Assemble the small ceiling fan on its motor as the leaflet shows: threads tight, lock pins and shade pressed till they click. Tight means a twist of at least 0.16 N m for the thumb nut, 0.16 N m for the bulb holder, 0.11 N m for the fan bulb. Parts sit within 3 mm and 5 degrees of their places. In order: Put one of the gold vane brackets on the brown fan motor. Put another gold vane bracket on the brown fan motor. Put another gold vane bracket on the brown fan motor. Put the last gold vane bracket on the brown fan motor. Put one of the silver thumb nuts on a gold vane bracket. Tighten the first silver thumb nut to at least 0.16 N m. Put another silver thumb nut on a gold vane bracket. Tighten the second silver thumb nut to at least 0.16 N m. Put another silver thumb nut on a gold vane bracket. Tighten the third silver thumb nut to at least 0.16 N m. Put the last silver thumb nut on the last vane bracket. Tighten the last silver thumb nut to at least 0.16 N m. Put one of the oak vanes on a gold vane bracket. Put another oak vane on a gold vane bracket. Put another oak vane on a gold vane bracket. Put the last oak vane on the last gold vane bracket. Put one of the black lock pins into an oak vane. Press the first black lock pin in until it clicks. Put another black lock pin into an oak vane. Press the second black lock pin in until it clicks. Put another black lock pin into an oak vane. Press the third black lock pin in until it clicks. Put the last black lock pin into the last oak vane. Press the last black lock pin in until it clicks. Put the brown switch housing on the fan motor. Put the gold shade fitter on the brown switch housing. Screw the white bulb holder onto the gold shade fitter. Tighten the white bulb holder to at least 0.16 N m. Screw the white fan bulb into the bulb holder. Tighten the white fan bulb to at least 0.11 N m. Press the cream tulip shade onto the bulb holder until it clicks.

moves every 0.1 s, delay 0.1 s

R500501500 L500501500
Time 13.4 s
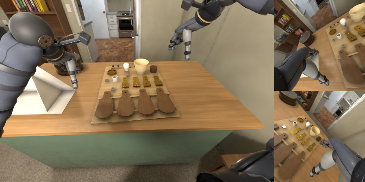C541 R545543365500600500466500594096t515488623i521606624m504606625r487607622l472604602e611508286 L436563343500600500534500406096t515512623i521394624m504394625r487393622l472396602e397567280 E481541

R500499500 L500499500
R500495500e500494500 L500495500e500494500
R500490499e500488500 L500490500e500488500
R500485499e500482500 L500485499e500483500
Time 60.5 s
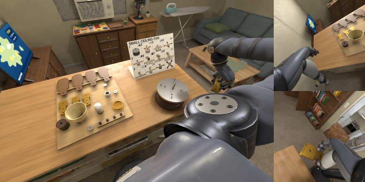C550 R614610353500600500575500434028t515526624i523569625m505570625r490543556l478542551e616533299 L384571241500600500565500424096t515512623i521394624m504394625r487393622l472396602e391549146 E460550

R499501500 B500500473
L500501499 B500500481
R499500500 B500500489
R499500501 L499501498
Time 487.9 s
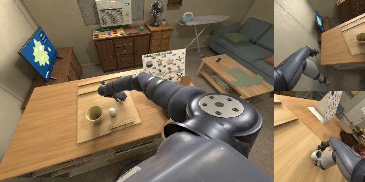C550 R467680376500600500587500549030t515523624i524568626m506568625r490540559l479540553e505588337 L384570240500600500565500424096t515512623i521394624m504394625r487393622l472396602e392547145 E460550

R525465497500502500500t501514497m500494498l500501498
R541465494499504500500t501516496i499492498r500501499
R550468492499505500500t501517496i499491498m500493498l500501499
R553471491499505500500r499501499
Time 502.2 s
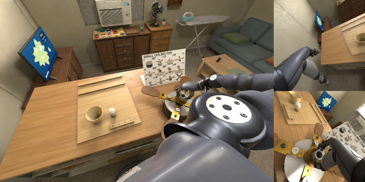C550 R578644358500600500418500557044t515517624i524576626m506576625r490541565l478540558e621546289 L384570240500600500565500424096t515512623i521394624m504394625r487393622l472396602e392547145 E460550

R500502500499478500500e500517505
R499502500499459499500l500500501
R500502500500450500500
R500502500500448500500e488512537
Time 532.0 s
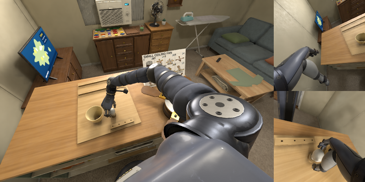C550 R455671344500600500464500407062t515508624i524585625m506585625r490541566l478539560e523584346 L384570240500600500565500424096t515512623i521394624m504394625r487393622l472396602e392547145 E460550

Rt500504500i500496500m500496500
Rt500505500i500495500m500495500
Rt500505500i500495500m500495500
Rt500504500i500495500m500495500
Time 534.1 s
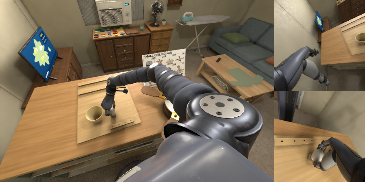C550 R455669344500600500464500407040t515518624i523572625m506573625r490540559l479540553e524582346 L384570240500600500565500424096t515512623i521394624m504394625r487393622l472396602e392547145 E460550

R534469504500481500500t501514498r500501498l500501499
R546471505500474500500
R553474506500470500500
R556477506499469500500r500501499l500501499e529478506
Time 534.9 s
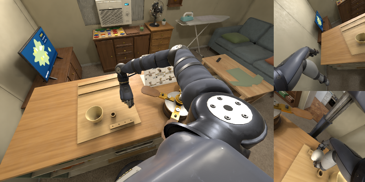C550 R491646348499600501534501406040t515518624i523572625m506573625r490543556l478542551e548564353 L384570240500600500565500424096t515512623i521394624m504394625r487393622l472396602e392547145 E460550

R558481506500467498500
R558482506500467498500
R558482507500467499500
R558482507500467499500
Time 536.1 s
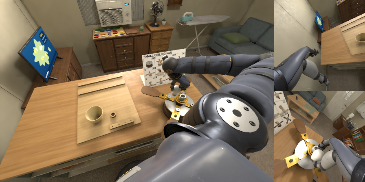C550 R565623358499600499597501524039t515518624i523572625m506573625r490543556l478542551e610555316 L384570240500600500565500424096t515512623i521394624m504394625r487393622l472396602e392547145 E460550

R526505499501485498500e515499465
R513506500501492499500e507499481
R506505501500496500500
R503503501500498500500
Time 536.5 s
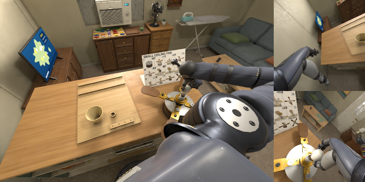C550 R578623358499600500588501547039t516519625i523573626m506573626r490543556l478542551e618555300 L384569240500600500565500424096t515512623i521394624m504394625r487393622l472396602e391547145 E460550

hold
hold
hold
hold
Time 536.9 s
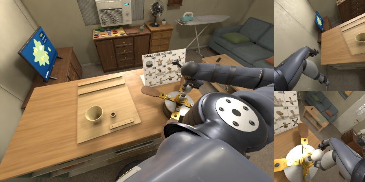C550 R579624358499600500587501549039t516519625i523573626m505573626r490543556l478542551e619555298 L384569240500600500565500424096t515512623i521394624m504394625r487393622l472396602e392547145 E460550

R499501500
Rt500513497i500493498
hold
hold
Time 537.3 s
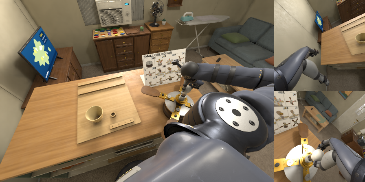C550 R578624358500600500587501549039t516519624i523573625m505573626r490543556l478542551e619555298 L384569240500600500565500424096t515512623i521394624m504394625r487393622l472396602e392547145 E460550

hold
R500501499
hold
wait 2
R500504500499500499500
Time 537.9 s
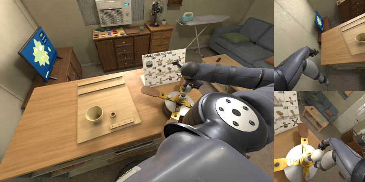C550 R578624358500600500587501549039t515518624i524572625m505573626r490543556l478542551e619555298 L384569240500600500565500424096t515512623i521394624m504394625r487393622l472396602e392547145 E460550

R499507500497500499500
R499507500498500499500
R499505500
R500505500
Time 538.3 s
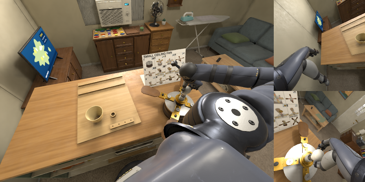C550 R578626357501600497587500549039t515518624i524572625m505573626r490543556l478542551e618555300 L384569240500600500565500424096t515512623i521394624m504394625r487393622l472396602e392547145 E460550

R500506500
hold
R500502500
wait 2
R500506500
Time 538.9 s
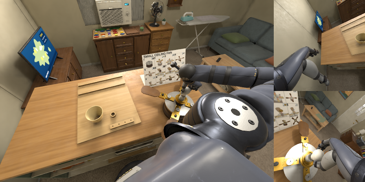C550 R578627358501600497587500549039t515519624i524572625m505573626r490543556l478542551e618555301 L384569240500600500565500424096t515512623i521394624m504394625r487393622l472396602e392547145 E460550

R500511500500503500500
R501509500500520500500
R501504500500539501500e486507528
R501503499499548500500e485503531
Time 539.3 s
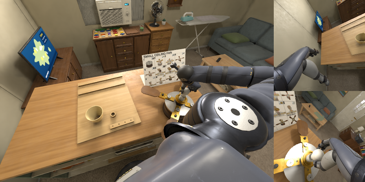C550 R578630358500600498593500538039t515519624i524573625m506573626r490543556l478542551e616555305 L384569240500600500565500424096t515512623i521394624m504394625r487393622l472396602e392547145 E460550

R502503499499549500500
R502503499499549500500
R502502498499549500500
R501502499499549500500
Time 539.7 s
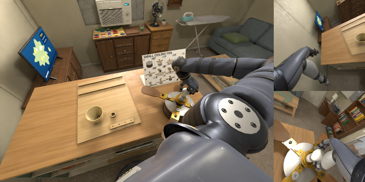C550 R579630358499600498595501468039t515518624i524572625m505573625r490543556l478542551e610556316 L384570240500600500565500424096t515512623i521394624m504394625r487393622l472396602e392547145 E460550

R501502499500549501500
R501502498500550501500
R501502498500550500500
R501502498499549500500e504504493
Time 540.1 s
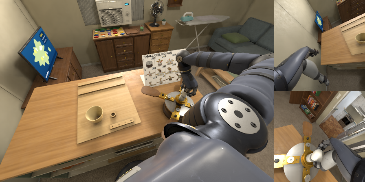C550 R579630357497600500549501413039t514518624i524572625m505573625r490543556l478542551e608555320 L384570240500600500565500424096t515512623i521394624m504394625r487393622l472396602e392547145 E460550

R501502498500549501500
R501502498500549501500
R501502498500550501500e513505478
R501502498500550500500t503514498i498494499m501494498
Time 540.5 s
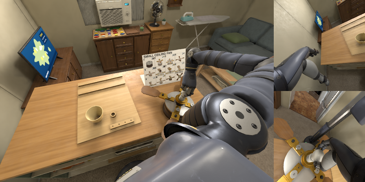C550 R579630357498600501479501402039t514518624i524572625m505573625r490543556l478542551e611556315 L384570240500600500565500424096t515512623i521394624m504394625r487393622l472396602e392547145 E460550

R500502498500549500500e516509466
R500502498500549501500
R501502498500550501500e515510458
R501502498500550500500
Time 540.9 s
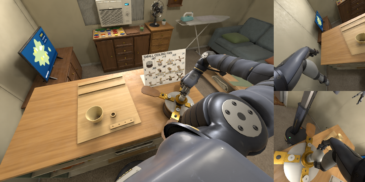C550 R578630357499600502419501442039t514518624i523572625m506573625r490543556l478542551e617559302 L384570240500600500565500424096t515512623i521394624m504394625r487393622l472396602e392547145 E460550

R500502499501549500500t505514498e511504456
R501502498501549500500
R501502498501549501500e507493457
R501502498500547501500e504488466
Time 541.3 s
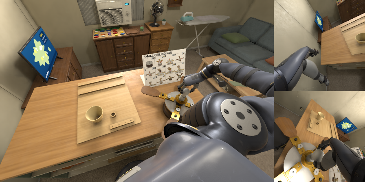C550 R578630357502600503401501511039t514519624i523572625m506573625r490543556l478542551e622560284 L384570240500600500565500424096t515512623i521394624m504394625r487393622l472396602e392547145 E460550

R501502498500544500500t503511499
R501502498500530500500t501505500i500496500m500497500
R501501498501513501500t499499500i500499500m500499500
Rt500498500i500501500m500501500
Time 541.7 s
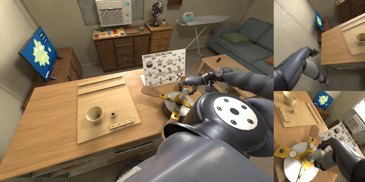C550 R578631357503600501424501565040t514519624i523574625m506575626r490543556l478542551e623552275 L384570240500600500565500424096t515512623i521394624m504394625r487393622l472396602e392547145 E460550

Rt500496500i499502500m500502500
R500502499t500496500i499503500m500503500
Rt501495500i500505500m500505499r500498502l500499501
Ri500506500m500505499r500499504l501498505
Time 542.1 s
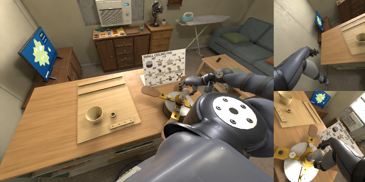C550 R578631357502600502426500567047t514516624i523577625m506578626r490543556l478542551e623552274 L384570240500600500565500424096t515512623i521394624m504394625r487393622l472396602e392547145 E460550

Ri501504500m500503499l500499504
Ri500501500r500499506l500499503
Rm500499500l500500502
Rr500499505
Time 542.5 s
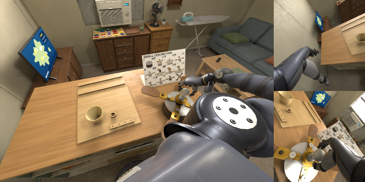C550 R578631357502600502426500567054t515513624i524582625m506582625r490541561l478540555e623552274 L384570240500600500565500424096t515512623i521394624m504394625r487393622l472396602e392547145 E460550

Rr500500502l501500502
Rr500500502
Rl500500502
Rl500500502
R500501500499488500500e500511503
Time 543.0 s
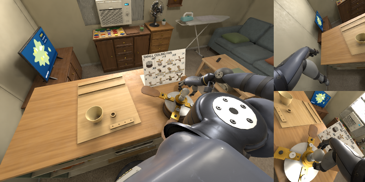C550 R578631357502600502426500567054t515512624i523581625m506581625r490540566l479540558e623552274 L384570240500600500565500424096t515512623i521394624m504394625r487393622l472396602e392547145 E460550

R501500501498470500500
R501499503498458501500e497524525
R500499502498452501500
R500501501499449500500e492507545
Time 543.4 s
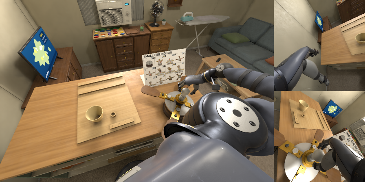C550 R578630357501600501406501535054t515512624i523581625m506581625r490540566l479540559e623559280 L384569240500600500565500424096t515512623i521394624m504394625r487393622l472396602e392547145 E460550

R500502500499447500500
R500501499499446500500e487496547
R500501499499446499500
R501501500500447499500
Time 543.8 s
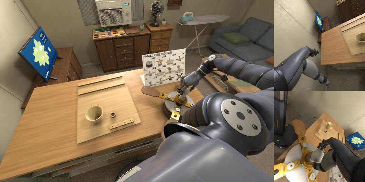C550 R578630357500600501409500459054t515512624i523581625m506581625r490540566l479540559e618559298 L384569240500600500565500424096t515512623i521394624m504394625r487393622l472396602e392547145 E460550

R501501500500447499500
R501502500500447499500e483497530
R501502500499447499500
R501501501500447499500
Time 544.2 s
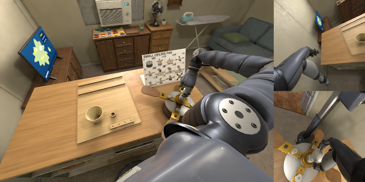C550 R578630357499600501466501406054t515512624i523581625m506581625r490540566l479540559e611557314 L384569240500600500565500424096t515512623i521394624m504394625r487393622l472396602e392547145 E460550

R501501500500446499500
R500501500500446499500
R500501500500447499500
R500501500500448499500e502502495
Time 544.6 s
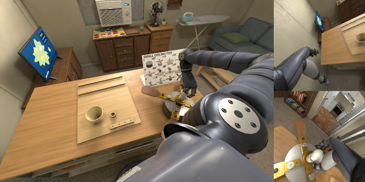C550 R579630357499600500544501410054t515512624i523581625m506581625r490540566l479540559e607555320 L384570240500600500565500424096t515512623i521394624m504394625r487393622l472396602e392547145 E460550

R500501500500448499500
R499501501501447500500
R500501500500447500500
R500501500500447500500e515498473
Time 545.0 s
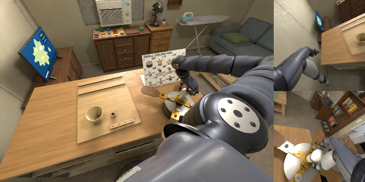C550 R578630358499600500595501468054t515512624i523581625m506581625r490540566l479540559e610555316 L384570240500600500565500424096t515512623i521394624m504394625r487393622l472396602e392547145 E460550

R499501500501447500500
R499501499501454500500t500505500i500495500m500496500e516495464
R500500499501474499500
Rt500505500i500495500m500495500
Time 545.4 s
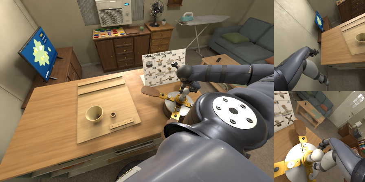C550 R578630358499600499590501543052t515513624i523580625m506580625r490540566l479540559e617553303 L384570240500600500565500424096t515512623i521394624m504394625r487393622l472396602e392547145 E460550

R500502501500499500500t500504500i500495500m500496500
Rt500504500i500495500m500496500
Rt500504500i501500500m500496500
Rt500501500i500499500m501500500
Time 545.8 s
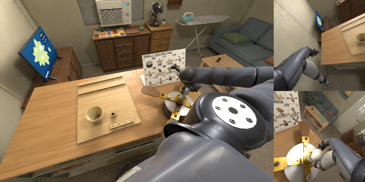C550 R578630357500600500587500549041t515518624i523574626m506575625r490540566l479540559e617553301 L384570240500600500565500424096t515512623i521394624m504394625r487393622l472396602e392547145 E460550

Rt501506499i500497499m500498499r500500499l500500499
Rt501511498i499493499m500496499r500500497l500500497
Rt501512498i499493499m500494499l501500497
R500501500500507500500t501513498i499492499m500494499r500500497
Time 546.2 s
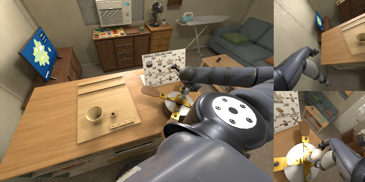C550 R578630358500600500587500549040t515519624i524574625m506574625r490540565l478540558e617553302 L384570240500600500565500424096t515512623i521394624m504394625r487393622l472396602e392547145 E460550

R500502500500527501500m500494499r500500497l501501498
R501502500500545501500l500500498
R501502501499552500500r500500497l500500498e483507532
R500502500499553500500r500500497l500500498
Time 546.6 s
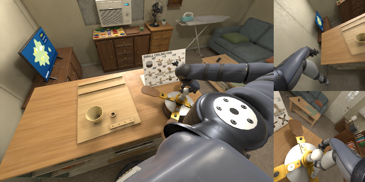C550 R578630358499600501599501515039t515519624i524573625m506573625r491540561l479540555e614554310 L384570240500600500565500424096t515512623i521394624m504394625r487393622l472396602e392547145 E460550

R501502499500553500500
R502502499500553500500r500501497l500501498
R501502499499553500500
R501502499499553500500
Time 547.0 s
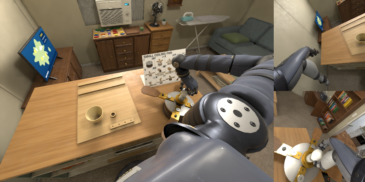C550 R579630357500600501580501440039t515519624i524572625m506573625r491540558l479540553e608555319 L384570240500600500565500424096t515512623i521394624m504394625r487393622l472396602e392547145 E460550

R501502499500553501500i499494499r499501499l500501499e501503497
R501502499500553501500
R501502499500553500500
R501502499500553500500r500502499e511505482
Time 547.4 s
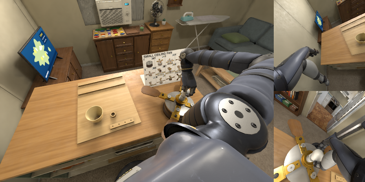C550 R578630357500600500512500401039t515519624i524573625m506573625r490541557l478542551e608555319 L384569240500600500565500424096t515512623i521394624m504394625r487393622l472396602e392547145 E460550

R501502499501553500500
R500502498501553500500e518509466
R500502498501553500500
R500502499501553501500
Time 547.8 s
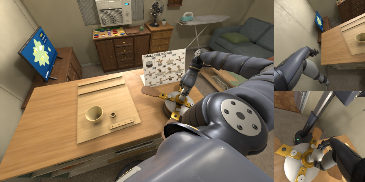C550 R578630357501600500438501422039t514519624i524573625m506573625r490543556l478542551e614558309 L384570240500600500565500424096t515512623i521394624m504394625r487393622l472396602e392547145 E460550

R500502499501553501500e516508454
R500502499501553500500t503514498
R500502499501554500500e511503451
R500502499501552500500
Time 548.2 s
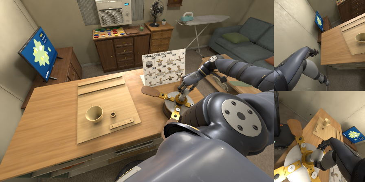C550 R578630357501600499401501490039t514519624i524573625m506573625r490543556l478542551e620560292 L384570240500600500565500424096t515512623i521394624m504394625r487393622l472396602e392547145 E460550

R500502499501549500500e506488460
R500502499501545500500t503512498i499495499m500496499
R499501499501529500500t501505499i500498499m500498499
R499501499501511500500t500499500i500501500m500501500
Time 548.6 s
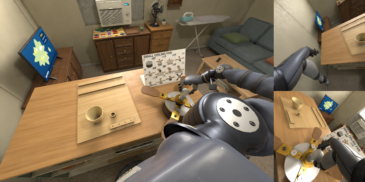C550 R578630358500600499420501560039t515519625i524573625m506573625r490543556l478542551e623555276 L384570240500600500565500424096t515512623i521394624m504394625r487393622l472396602e392547145 E460550

Rt500498500i500501500m500501500
Rt501497500i500503500m500503500
Rt501496500i500504500m500504500
Rt501494500i500507500m500506500r500498504l500498502
